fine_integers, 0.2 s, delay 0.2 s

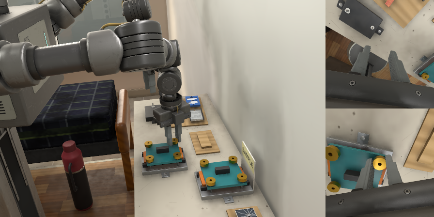R 511 -46 56, 0 0 -100, 87 49 0, 23. L 441 179 152, 1 0 -100, 42 -91 0, 36. Camera 491 -902 592, -1 90 -44, 100 -3 -8
51078,-4638,5581,-15832,-27119,-44,2300,44126,17935,15213,30653,6721,70,3601

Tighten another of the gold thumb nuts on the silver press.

51007,-4643,5658,-26368,-17076,-49,6,44088,17947,15223,30655,6721,67,3601
